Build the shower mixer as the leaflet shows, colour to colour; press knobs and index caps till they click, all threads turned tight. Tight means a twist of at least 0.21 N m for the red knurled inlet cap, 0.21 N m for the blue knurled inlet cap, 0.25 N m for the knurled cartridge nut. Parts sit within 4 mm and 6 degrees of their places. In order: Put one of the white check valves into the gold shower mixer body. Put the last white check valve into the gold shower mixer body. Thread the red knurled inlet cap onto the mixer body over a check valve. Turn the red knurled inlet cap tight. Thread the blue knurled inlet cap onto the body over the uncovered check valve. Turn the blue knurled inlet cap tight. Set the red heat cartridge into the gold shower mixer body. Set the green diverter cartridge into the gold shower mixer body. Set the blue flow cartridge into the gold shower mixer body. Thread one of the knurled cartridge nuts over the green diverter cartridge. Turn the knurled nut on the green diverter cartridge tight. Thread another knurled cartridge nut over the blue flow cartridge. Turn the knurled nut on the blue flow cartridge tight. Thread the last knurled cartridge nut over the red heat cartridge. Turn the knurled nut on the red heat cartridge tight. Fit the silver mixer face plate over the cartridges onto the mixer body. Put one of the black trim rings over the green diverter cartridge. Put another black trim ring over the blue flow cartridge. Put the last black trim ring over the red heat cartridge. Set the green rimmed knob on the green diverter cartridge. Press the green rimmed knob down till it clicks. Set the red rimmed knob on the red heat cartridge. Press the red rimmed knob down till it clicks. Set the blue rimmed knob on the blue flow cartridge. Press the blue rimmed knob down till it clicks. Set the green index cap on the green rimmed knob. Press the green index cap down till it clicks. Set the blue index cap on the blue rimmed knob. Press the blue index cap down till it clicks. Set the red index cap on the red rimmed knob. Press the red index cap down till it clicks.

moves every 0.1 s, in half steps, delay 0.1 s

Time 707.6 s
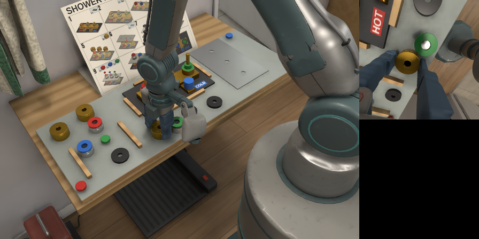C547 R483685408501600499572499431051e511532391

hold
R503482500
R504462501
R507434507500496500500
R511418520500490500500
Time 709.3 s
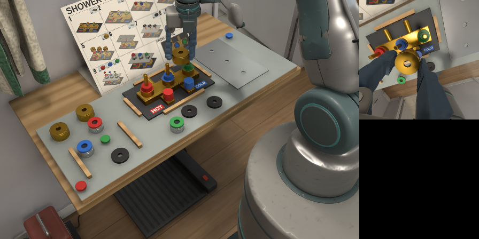C547 R502653463501600498599499511051e539525406

R521524568503470500500
R512550536503484500500
R503550509503494500500
R500534500
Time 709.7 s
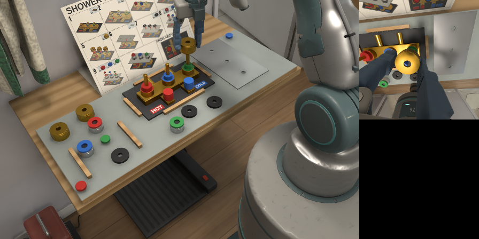C547 R505659476501600499596499529051e538531414

R500516497
R500506497
R500500497
hold
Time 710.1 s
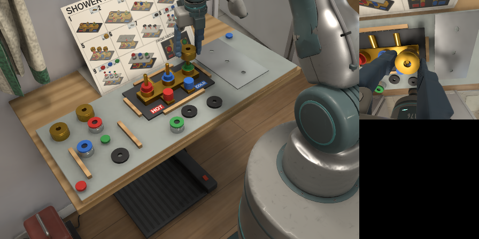C547 R505663476501600499596499529051e537532415

hold
hold
hold
hold
R499496499
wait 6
R500504494
R499510490
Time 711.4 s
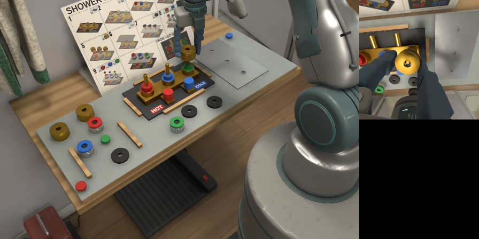C547 R505663476501600499596499529051e537532415

R500514492
R500514494
R500520497
R500526497
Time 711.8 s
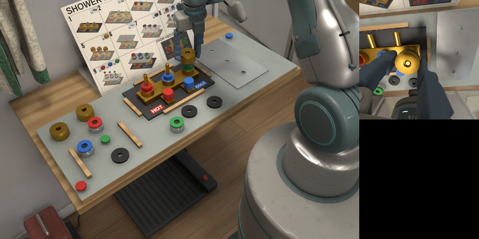C547 R505666475501600499596499529051e536533416

R501528499
R500524497500506500500
R500516492500532500500
R502512484500564500500
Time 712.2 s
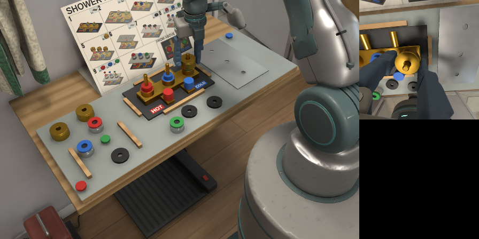C547 R505672475501600499597499526051e534537419

R499510476500594500500
R493508473500614500500
R489504472500622500500
R483502474499624501500
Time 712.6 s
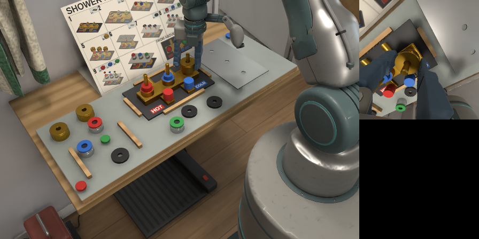C547 R505674471501600499595499468051e534536418

R481500480499624501500
R478500485499624501500
R475500491500626503500
R472500497500622503500
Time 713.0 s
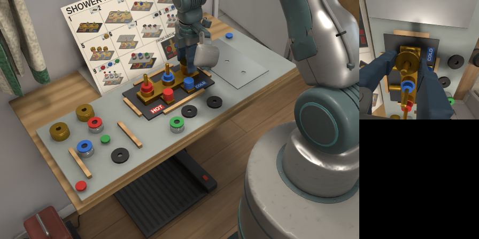C547 R501674467502600499536499407051e531536417

R476500501500608503500
R480500502500586503500
R489500500501552504500
R496500499
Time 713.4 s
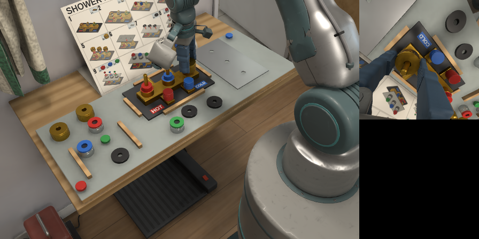C547 R496674467501600499461499408051e529537417

hold
hold
R494498500500530500500
R489498505500564500500
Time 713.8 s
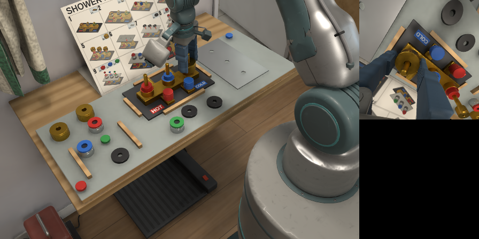C547 R496674468500600499453499412051e529537417

R486498511500594500500
R486496517500610500500
R490498521500620500500
R494498523501622501500
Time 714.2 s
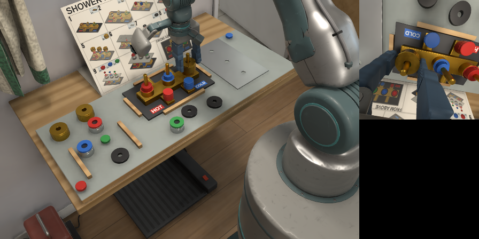C547 R493675471501600499407500462051e528540418

R501496524503620500500
R507496521503620500500
R512496521503622500500
R517496517501622499500
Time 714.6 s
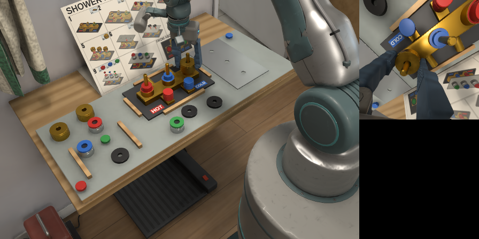C547 R493675476500600499406500535051e528541420

R521496513501622499500
R524496508501622499500
R525498503501622499500
R526498498501622499500
